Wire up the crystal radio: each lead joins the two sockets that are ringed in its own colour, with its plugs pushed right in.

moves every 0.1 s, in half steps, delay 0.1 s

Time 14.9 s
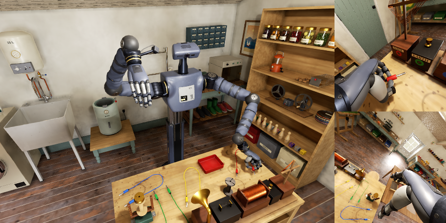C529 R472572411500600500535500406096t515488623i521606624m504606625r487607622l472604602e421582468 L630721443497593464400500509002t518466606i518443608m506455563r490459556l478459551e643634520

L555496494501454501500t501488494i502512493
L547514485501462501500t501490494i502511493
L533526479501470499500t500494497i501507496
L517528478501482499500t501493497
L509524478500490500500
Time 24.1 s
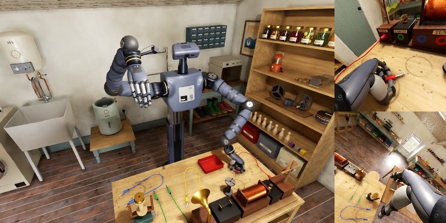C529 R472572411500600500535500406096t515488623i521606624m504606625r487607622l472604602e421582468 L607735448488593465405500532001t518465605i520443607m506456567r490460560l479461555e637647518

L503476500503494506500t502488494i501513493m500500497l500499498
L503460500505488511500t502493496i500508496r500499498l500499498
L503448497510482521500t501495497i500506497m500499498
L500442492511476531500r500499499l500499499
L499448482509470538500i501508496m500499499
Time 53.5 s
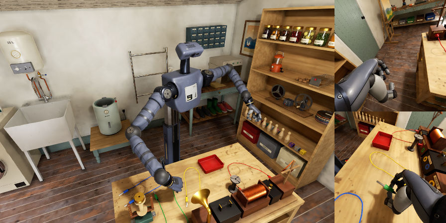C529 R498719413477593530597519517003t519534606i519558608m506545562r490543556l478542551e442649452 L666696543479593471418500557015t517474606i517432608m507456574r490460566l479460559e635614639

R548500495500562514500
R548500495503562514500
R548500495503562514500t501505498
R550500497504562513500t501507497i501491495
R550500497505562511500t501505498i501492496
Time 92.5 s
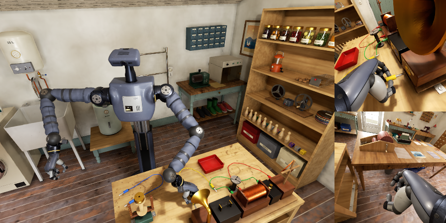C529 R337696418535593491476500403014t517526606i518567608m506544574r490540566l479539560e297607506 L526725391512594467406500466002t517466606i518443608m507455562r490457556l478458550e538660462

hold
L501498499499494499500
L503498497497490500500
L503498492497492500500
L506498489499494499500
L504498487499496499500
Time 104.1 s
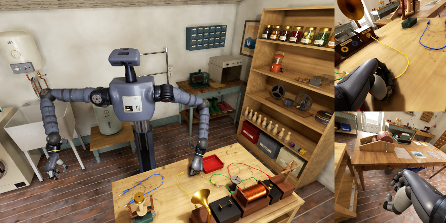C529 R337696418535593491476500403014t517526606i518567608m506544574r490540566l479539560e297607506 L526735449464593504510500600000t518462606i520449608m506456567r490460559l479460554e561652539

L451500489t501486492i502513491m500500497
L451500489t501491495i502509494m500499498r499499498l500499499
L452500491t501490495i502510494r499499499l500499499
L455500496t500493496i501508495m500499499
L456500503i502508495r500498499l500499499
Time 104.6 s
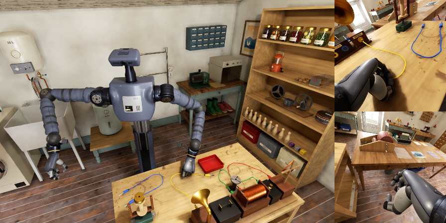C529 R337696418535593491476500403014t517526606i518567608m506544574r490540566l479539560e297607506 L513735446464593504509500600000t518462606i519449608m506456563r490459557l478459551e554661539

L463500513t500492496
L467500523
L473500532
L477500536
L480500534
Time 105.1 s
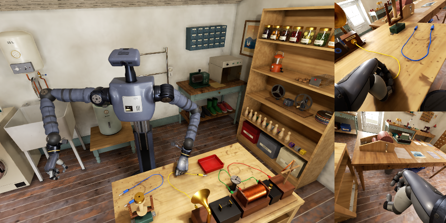C529 R337696418535593491476500403014t517526606i518567608m506544574r490540566l479539560e297607506 L503735451464593504509500600000t518462607i519449608m506455562r490457556l478458550e548666545

L483500528
L487502521
L491502514
L496500507
Lt501491495i502509494
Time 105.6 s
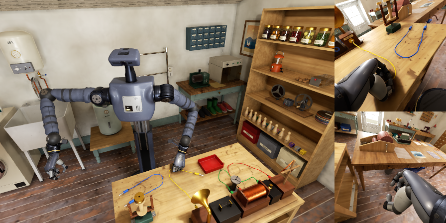C529 R337696418535593491476500403014t517526606i518567608m506544574r490540566l479539560e297607506 L499735457464593503509500600000t518462607i519449608m506455562r490457556l478458550e545665551

Lt501492496i502508495
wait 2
Lt500495497i501503496m500500502r500501502l501501502
Lt500502499i500494499m500501507r500501503l501501503
Lt500506500i499489499m500502508r500502508l501503506
Lt500508501i499489500m500501508r500501505l501502507
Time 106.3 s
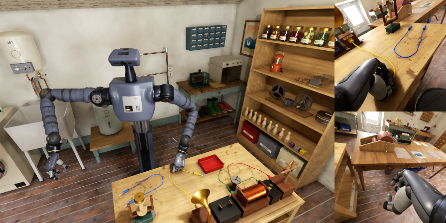C529 R337696418535593491476500403014t517526606i518567608m506544574r490540566l479539560e297607506 L499735458464593504509500600000t518462606i519446607m507456567r490458558l479459553e545665551

Lt500505501l500501505
Lm500499504r500500502
Lr500500502l500500501
Li500501500r500500502
Lr500500502
L500498500r500501501
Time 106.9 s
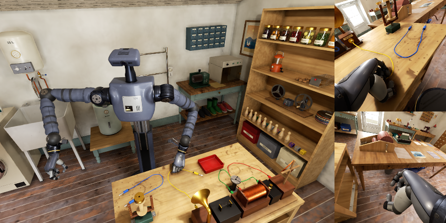C529 R337696418535593491476500403014t517526606i518567608m506544574r490540566l479539560e297607506 L499735458464593504510500600007t518469607i518437608m507456574r490459565l479461559e545665551

L500494500r500501501
L501488501
L503482500500496500500
L504476499500490500500t499504499i499496500
L507472499500478500500t499505500i499494500
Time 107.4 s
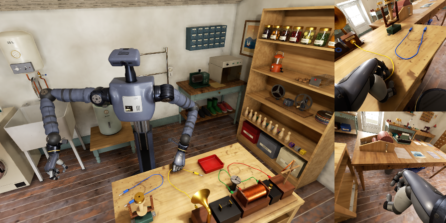C529 R337696418535593491476500403014t517526606i518567608m506544574r490540566l479539560e297607506 L499732457464593503507500600007t518469607i518438608m507456575r490460566l479461559e545664552

L513472499500464500500i499495500
L520478498500452500500
L526484498500442500500t500501500
L526488498500436500500
L526490498501434499500e368534519
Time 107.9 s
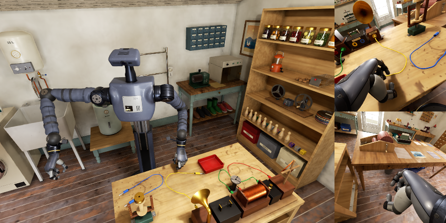C529 R337696418535593491476500403014t517526606i518567608m506544574r490540566l479539560e297607506 L504726456466593488466500594015t517474607i517432608m507456575r490460566l479461559e523671564

L526490495501434499500e398526501
L526490492499434499500e415524490
L524490493499434499500e425524480
L524490493501434499500e438524471
L523492492500436500500e453528460
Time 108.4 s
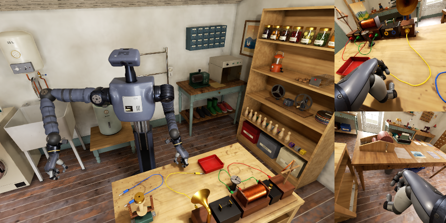C529 R337696418535593491476500403014t517526606i518567608m506544574r490540566l479539560e297607506 L512723455480593470417500556015t517474607i517432608m507456575r490460566l479461559e495679565

L524496491500436500500e468532453
L527500491501434499500e485534445
L527502491501434499500e500534436
L527506491500434500500e510536429
L528508489500434500500e518536424
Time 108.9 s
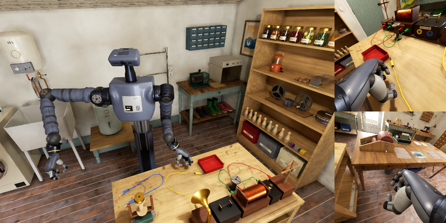C529 R337696418535593491476500403014t517526606i518567608m506544574r490540566l479539560e297607506 L520722452501593464400500497015t517474607i517432608m507456575r490460566l479461559e488687551

L528508489501434499500e520532417
L528510489501434499500e514526414
L530510488500436500500e503522414
L528508489501438501500e497516414
L526506492501444501500e501510424
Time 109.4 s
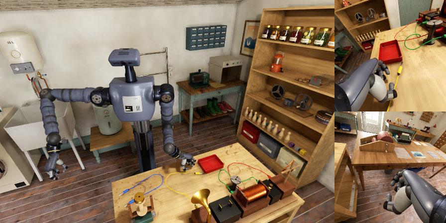C529 R337696418535593491476500403014t517526606i518567608m506544574r490540566l479539560e297607506 L528725450521593470417500444015t517474607i517432608m507456575r490460566l479461559e491695529

L523506492500452500500e501504435
L517506495500466500500e491502453
L510504496500480500500e482500467
L504500499500490500500
hold
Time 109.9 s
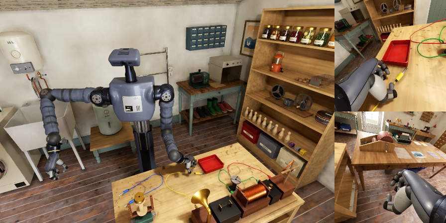C529 R337696418535593491476500403014t517526606i518567608m506544574r490540566l479539560e297607506 L533726448530593480446500416015t517474607i517432608m507456575r490460566l479461559e489696514

hold
hold
L507508499500490500500
L516516493500480500500
L523524489501478501500
L527530488501478501500
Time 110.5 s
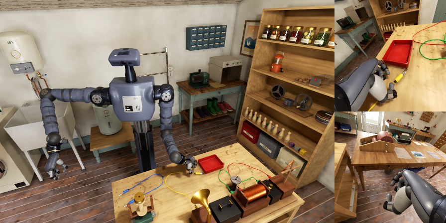C529 R337696418535593491476500403014t517526606i518567608m506544574r490540566l479539560e297607506 L535728448532593483453500412015t517474607i517432608m507456575r490460566l479461559e488696510

L521532490500486500500e519500479
L513530496t500496500i500504500e520500495
L507522502t501495500i501505500
L501512501i501505500
L500510500i500505500
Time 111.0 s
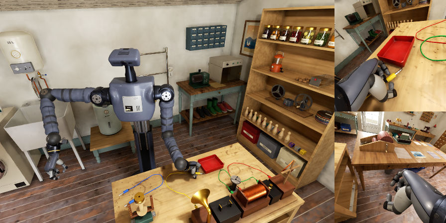C529 R337696418535593491476500403014t517526606i518567608m506544574r490540566l479539560e297607506 L540735446533593486462500407011t517471606i517435608m507456575r490460566l479461559e491696505

Lt499498500i500505500
hold
Lt499497501i500504501
Lt499496501i500504501
Lt499500501i500500501
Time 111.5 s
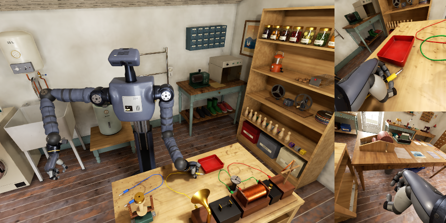C529 R337696418535593491476500403014t517526606i518567608m506544574r490540566l479539560e297607506 L540735446533593486462500407006t518469606i518440607m507456575r490460566l479461559e491696504

Lt500496498i501504498m500500498r500500499l500500499
Lt501490495i502509494m500500497r500500497l500500497
Lt501486493i503513492m500500497l501500497
Lm500500497r500500497
Lt501487495i503513494m500500497r500500497l501499498
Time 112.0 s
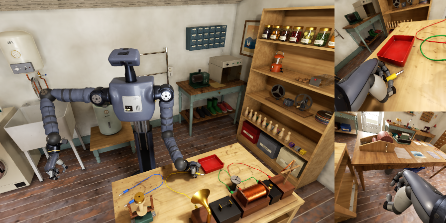C529 R337696418535593491476500403014t517526606i518567608m506544574r490540566l479539560e297607506 L540735446533593486462500407002t518466604i519443606m507456572r490460564l479461557e491696504

Lm500500497l501499498
Lm500500497r500500497l500500498
L500502500m500500497r500500497l500500498
L499494501500502500500
L496480504500510500500t501487494m500500497r500499498l500499498
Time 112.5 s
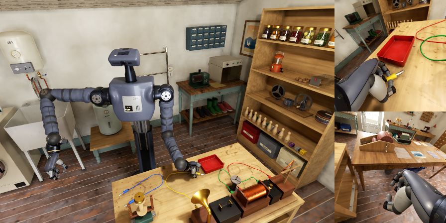C529 R337696418535593491476500403014t517526606i518567608m506544574r490540566l479539560e297607506 L540735446533593487462500407001t518465605i519443607m507456567r490460559l479460554e491696504

L491462506499520501500t501489494i502512493m500500497
L490448504497534503500t501494497i502508496r500499498
L492442500496546504500t501496498i499506497m500499498l500499499e527502551
L502446487496554504500t502495497i495506496r499499499e543498547
L515456469496558504500t503495497e553496532
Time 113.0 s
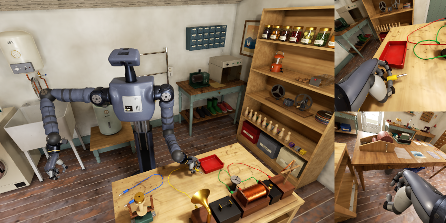C529 R337696418535593491476500403014t517526606i518567608m506544574r490540566l479539560e297607506 L538725446527594477441497420001t517465606i521443608m507456563r491459557l478459552e494696513

L532472444497554506500t502495498i501506497r499498499e559494504
L547482424499548504500e563492476
L558488411499538504500t500494497i501507496e559490452
L561492405497528503500t501492496i502508496e552486436
L557500409499518501500t501491495i502510495e542484431
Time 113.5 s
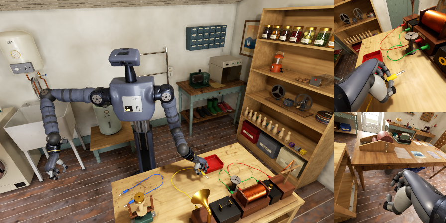C529 R337696418535593491476500403014t517526606i518567608m506544574r490540566l479539560e297607506 L545717432511594467412493453003t518466606i519442608m507455563r490457556l478458551e510694511

L550510419499512501500t501489494i502511493e529482435
L538522433t502488494i502512493e518484447
L528530448t502487493i503513492
L516532462
L510528473t502485493i503514492
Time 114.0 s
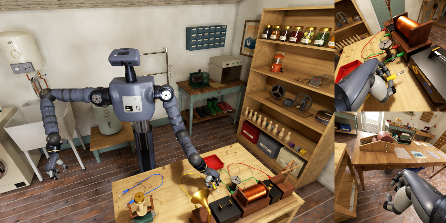C529 R337696418535593491476500403014t517526606i518567608m506544574r490540566l479539560e297607506 L558721409504594465407491465002t518466606i519443607m507455563r490457556l478458551e517690495

L506518483t502487494i503513493
L503508492t501492497i501509496
L501504496t501494498i501507497
L501502499
L501500499t501493497
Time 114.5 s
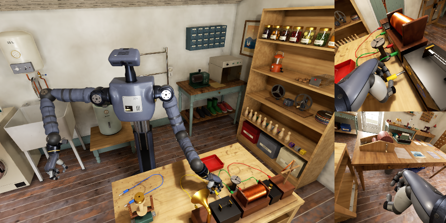C529 R337696418535593491476500403014t517526606i518567608m506544574r490540566l479539560e297607506 L560725404505593465407491465002t518466606i518443608m507455563r490457556l478458551e517689491

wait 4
L500498500
hold
hold
hold
L500498500500506500500
L501496499499510499500
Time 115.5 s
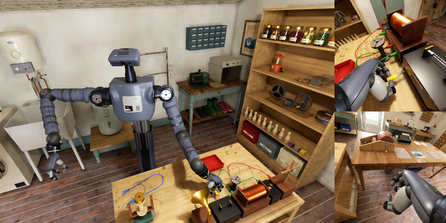C529 R337696418535593491476500403014t517526606i518567608m506544574r490540566l479539560e297607506 L560725404505593465407491465003t518466607i518443608m507455563r490457556l478458551e517689491

L504496496497512500500
L504498493497510500500
L506498489
L504500487500502500500
L503500489
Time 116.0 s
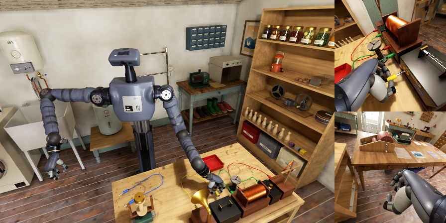C529 R337696418535593491476500403014t517526606i518567608m506544574r490540566l479539560e297607506 L561724403502593463404491473003t518466607i518443608m507455563r490457556l478458551e519689492

L503500492
hold
hold
hold
L502500493t502489495i502511494m500500501
L505500485t502486493i503513492
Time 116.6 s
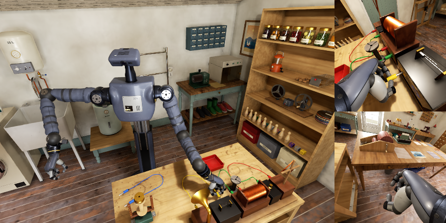C529 R337696418535593491476500403014t517526606i518567608m506544574r490540566l479539560e297607506 L562724401502593463404491473003t518466607i518443608m507455563r490457556l478458551e519688490

L507498482t502486492
L507498482t502485492i503514491
L507498479t503483491i504517490m500500499
L507498479t503480489i504519487
L507498476t504478487i505521485
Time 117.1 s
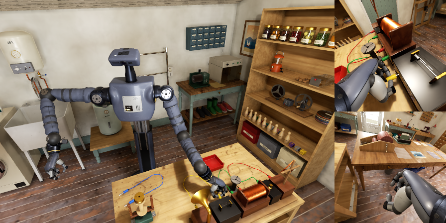C529 R337696418535593491476500403014t517526606i518567608m506544574r490540566l479539560e297607506 L563725397502593464404491473002t517465606i518443608m507455563r490457556l478458551e519686486

L509498472t505475484i506523482
L510498470t505473481i506525479
L510496473t505472480i507526478
L512496472
L512496472t505473481
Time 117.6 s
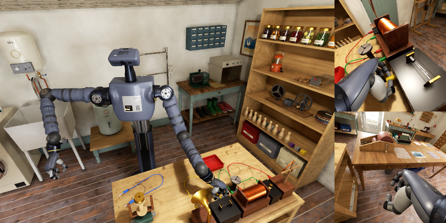C529 R337696419535593491476499403014t517526606i518567608m506544574r490540566l479539560e297607506 L564725394502593464404491472001t516465605i518443608m507455562r490457556l478458551e519685482

hold
Lt505479487i505522485
L510496479t502492497i501509496
L507496485t501501500i500499500
L506498492t502502500i500498499
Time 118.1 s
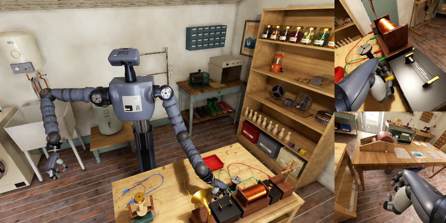C529 R337696419535593491476499403014t517526606i518567608m506544574r490540566l479539560e297607506 L564724394502593464404491472001t514465605i518442609m507455562r490457556l478458551e519685482

L501502501t502503499i500498499
Lt500504500i499497500
L498500507t501507502i499493500m500501505r500502504l500502504
R501500501 Lt501504501m500502507r500501504l500501503
R501500499 L501500501t502501501i500497500m500501508r500502507l501502506
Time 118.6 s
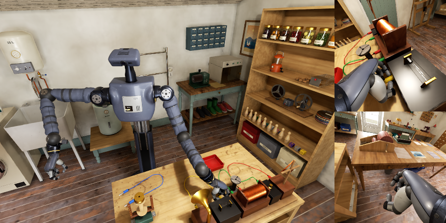C529 R337696418535593491476500403014t517526606i518567608m506544574r490540566l479539560e297607506 L564724393502593463404491473009t515470605i518437608m507455564r490458557l478459552e519685482

Lm499500506l501501504
Li500501500m499500504r500501505l501501504
Lm500500503r500500502
L499496501r500500502l500500502
R499500501 L496490504
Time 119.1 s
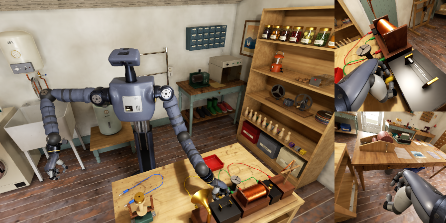C529 R337696418535593491476500403014t517526606i518567608m506544574r490540566l479539560e297607506 L565724393502593463404491473011t517471606i517434608m506457573r490460565l479461559e520685483

L494482511
L493472521500502500500e510506521
L483464528500506500500t500503500i500498500
L468462533500512500500
L446466533500518500500
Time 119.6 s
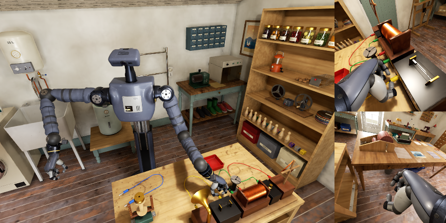C529 R337696418535593491476500403014t517526606i518567608m506544574r490540566l479539560e297607506 L562718397501593463404492475011t517472606i517434608m507457574r490460566l478461560e521687487

L423476527501522499500
L405488517501528499500e484516538
R500500500 L391500508500532497500e478514532
L383506502500532497500e471514525
L381506498500532500500e471512516
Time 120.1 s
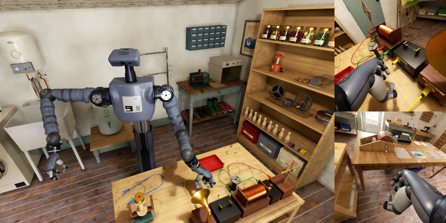C529 R337696418535593491476500403014t517526606i518567608m506544574r490540566l479539560e297607506 L540713404495593464400493498014t517474606i517433608m506457574r490460566l478461560e516691498

L380508496500532500500e471510514
L381508498500532497500e470508509
L380506499500532497500e479506504
L381506498499532499500e497500494
L381508498499532499500e493500490
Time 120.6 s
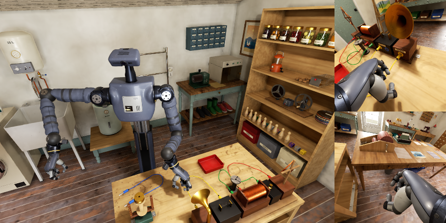C529 R337696418535593491476500403014t517526606i518567608m506544574r490540566l479539560e297607506 L506715403486593467404496527014t517474606i517433608m506457574r490460566l478461560e509694501

L381506498500532500500e492498483
L381506498500532500500e492496474
L381506498499532499500e494494467
L381508498499532499500e498490458
L383508499500532500500e498486449
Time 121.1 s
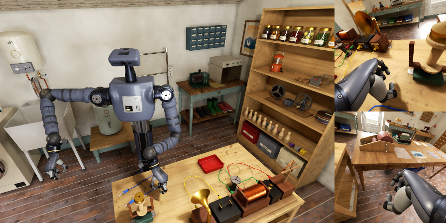C529 R337696418535593491476500403014t517526606i518567608m506544574r490540566l479539560e297607506 L473717403479593471416498555014t517474606i517433608m506457574r490460566l478461560e507693495

L393512498500532500500e485490459
L408518497497532500500e476498476
L429524499499528501500e480500488
L453528501500522500500e490500496
L475526500500516500500e499498499
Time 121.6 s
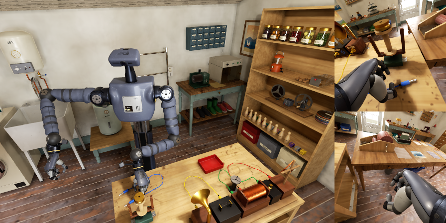C529 R337696418535593491476500403014t517526606i518567608m506544574r490540566l479539560e297607506 L446721403472593477436499577014t517474606i517433608m506457574r490460566l478461560e503691486

L492522500499510501500e504500501
L500514500
hold
hold
hold
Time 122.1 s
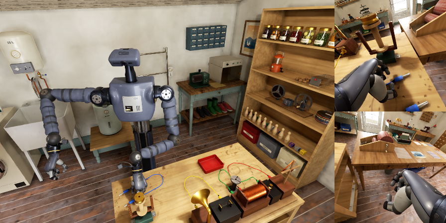C529 R337696418535593491476500403014t517526606i518567608m506544574r490540566l479539560e297607506 L442726403471593479442500582014t517474606i517433608m506457574r490460566l478461560e503691486

L497508494
L492516491500502500500
L486524488
L483532486
L485534487
